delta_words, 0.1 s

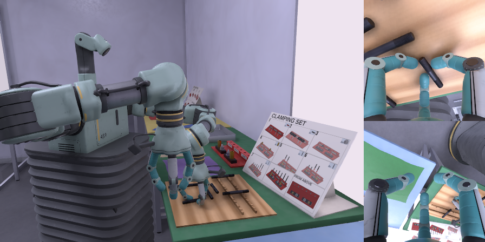R -30 276 577, 0 100 0, -9 0 100, 40, tips 0 -29 147, 24 14 147, -24 14 147. L 39 481 886, 0 100 0, 31 0 -95, 26, tips 0 21 132, 18 -10 132, -18 -10 132. Base. Camera 486, -1 20 98, 100 3 0

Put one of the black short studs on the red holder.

R right 0 close 1t500500500i500500500m500500500 L right 0 tipaway 0 close 8t500495500i496502500m504502500 B500500500
